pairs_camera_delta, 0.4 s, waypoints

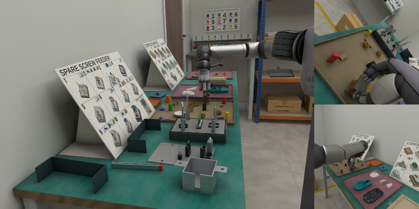R 223 -45 1164, 7 95 30, -18 31 -93, 23, tips 13 21 105, 19 57 105, 5 56 105, -9 36 47. Base. Camera 369, -6 -95 -30

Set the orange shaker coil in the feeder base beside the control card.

position x=-10 y=-15 z=-71 rotation rx=-0.9 ry=-12.5 rz=-3.8 grip=-15 thumb thumb_x=+1 thumb_y=+13 thumb_z=-3 index index_x=-1 index_y=-6 index_z=-2 middle middle_x=+0 middle_y=-7 middle_z=-2 ring ring_x=+0 ring_y=+0 ring_z=+0 | base forward=+0 left=+0 turn_left=+0.0
